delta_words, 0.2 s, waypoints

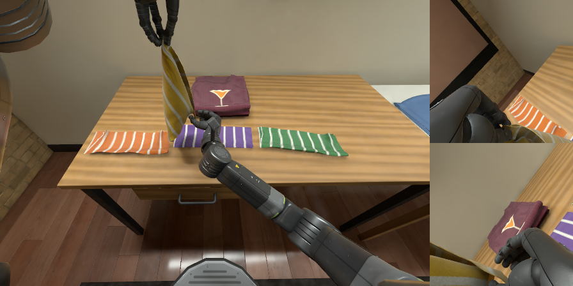R -64 404 488, -71 10 70, 71 12 70, 26, tips 15 25 124, 21 65 126, 4 67 125, -12 68 122, -28 70 109. L -127 151 478, -14 99 4, 94 15 -31, 0, tips 16 -37 126, 21 -52 126, 1 -50 127, -12 -47 122, -28 -49 109. Base. Head 0 46. Camera 1377, 0 75 66, 100 0 0

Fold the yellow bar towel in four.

R up 1 near 3 close 8t500504500i500494500m500495500r500495500l500495500 Lt503465484i498518492m504511494l500499500 B500500500
